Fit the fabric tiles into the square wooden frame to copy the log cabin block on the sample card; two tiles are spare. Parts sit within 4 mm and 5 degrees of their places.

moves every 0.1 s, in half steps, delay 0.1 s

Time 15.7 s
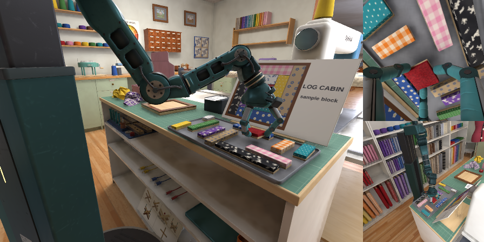C518 R558558387500600500407500536056t500461646i527516644m467519647e480523387

R448468581500502500500
R436480599
R432492605500502502500
R432496605500502502500
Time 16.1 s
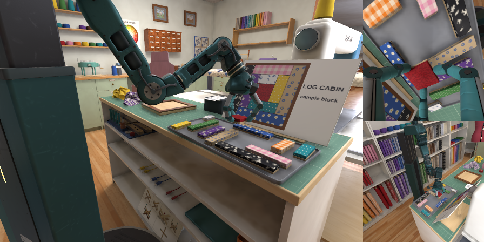C518 R547552405501600500407501537055t500462646i527516644m467519646e475525393

R432500605t500507498i499500500m508494496
R434500605500502500500m508494496
R434502605m508494496
R432500605500502502500m508494497
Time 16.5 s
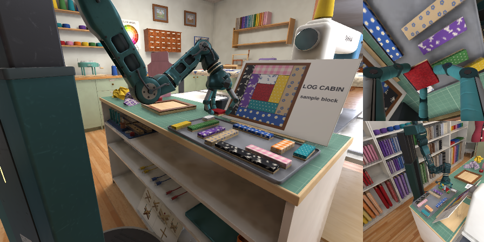C518 R534552426501600500408501539056t500461646i527516644m467519646e469526402

R432500605m508493497
R434500605502502502500m508493497
R434500605502504502500m508493498
R432500603m508493498
